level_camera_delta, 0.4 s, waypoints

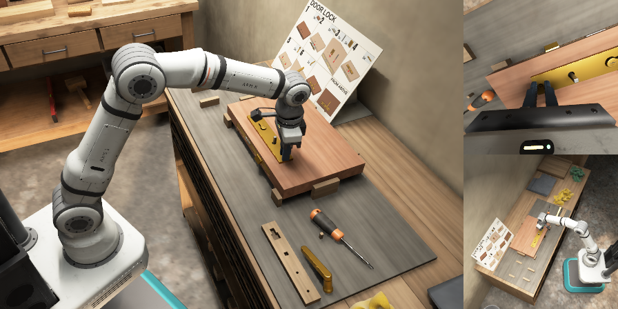R 149 784 799, 1 100 1, -12 -1 99, 14. Camera 886, 0 70 71, 100 0 0

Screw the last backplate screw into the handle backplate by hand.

R501501500500501500486
